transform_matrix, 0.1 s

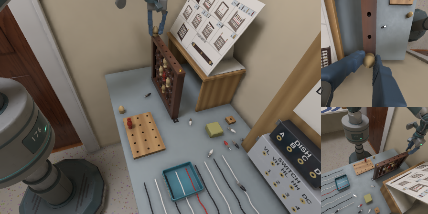R 614 411 291, 0 -1 -100, -100 -1 0, 26. Camera 591 -421 690, 6 67 -74, 100 -6 4
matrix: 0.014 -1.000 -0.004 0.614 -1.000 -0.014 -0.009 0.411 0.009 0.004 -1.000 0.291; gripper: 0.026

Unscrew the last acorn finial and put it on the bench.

matrix: 0.401 -0.916 -0.005 0.616 -0.916 -0.401 -0.010 0.405 0.007 0.009 -1.000 0.291; gripper: 0.000
